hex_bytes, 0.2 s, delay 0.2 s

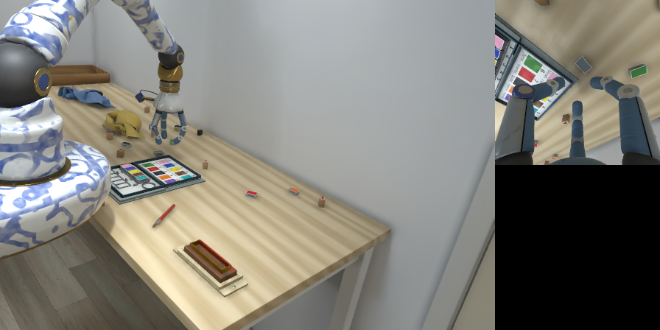R -197 450 1177, 0 100 -2, 59 2 81, 44, tips 0 -30 147, 27 16 147, -25 15 147. Base. Camera 517, 5 40 92, 99 -12 0

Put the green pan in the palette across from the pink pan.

8B59D58087F67F6663AFC800800800800800800800800800800800800
